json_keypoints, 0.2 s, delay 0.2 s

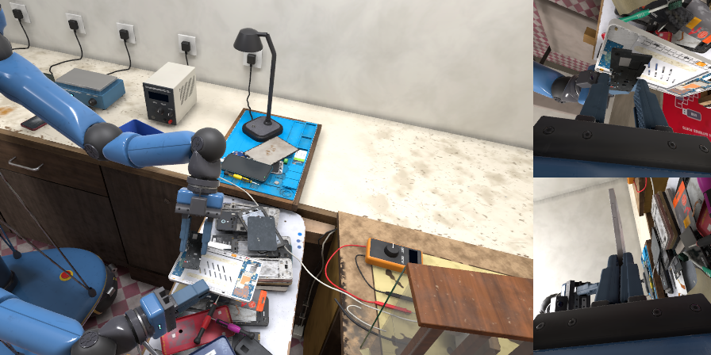R 763 -69 134, 59 80 -2, -4 0 -100, 6. L 722 -7 186, 7 -60 -80, 97 23 -9, 34. Camera 960 -459 838, -15 74 -66, 96 27 8
{"right": {"points": [692.2, -165.9, 136.6, 764.0, -69.4, 147.0, 763.0, -69.4, 121.0]}, "left": {"points": [713.1, 65.0, 281.8, 748.0, -0.3, 183.5, 695.3, -12.8, 188.2]}}

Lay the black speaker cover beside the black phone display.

{"right": {"points": [692.2, -166.0, 136.9, 763.7, -69.4, 144.6, 763.0, -69.4, 124.1]}, "left": {"points": [712.5, 85.4, 289.1, 765.1, 34.6, 190.8, 722.0, 10.2, 192.8]}}
